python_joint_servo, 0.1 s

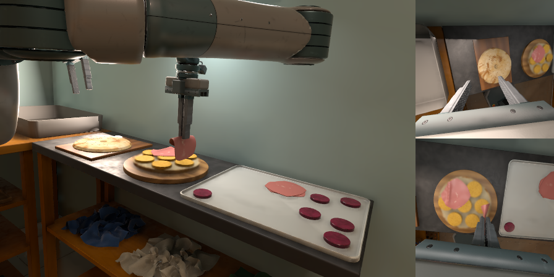R joints 95 49 -93 118 -87 90 -94, 531 -240 137, 0 -1 -100, -29 -96 0, 4. L joints 105 44 -99 77 -65 88 20, 684 291 225, -6 -26 -96, -21 -94 27, 80. Torso joints 657. Base. Camera -198 -564 307, 92 32 -22, 34 -94 8
right.servo_j([1.663, 0.853, -1.619, 2.064, -1.517, 1.565, -1.634])
right.gripper.move(0.004)
left.servo_j([1.829, 0.762, -1.736, 1.335, -1.138, 1.530, 0.345])
left.gripper.move(0.080)
torso.move(0.657)
base.move(0.000, 0.000, 0.000)

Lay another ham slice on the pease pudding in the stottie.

right.servo_j([1.627, 0.797, -1.597, 2.081, -1.533, 1.505, -1.559])
right.gripper.move(0.005)
left.servo_j([1.829, 0.762, -1.736, 1.336, -1.139, 1.530, 0.347])
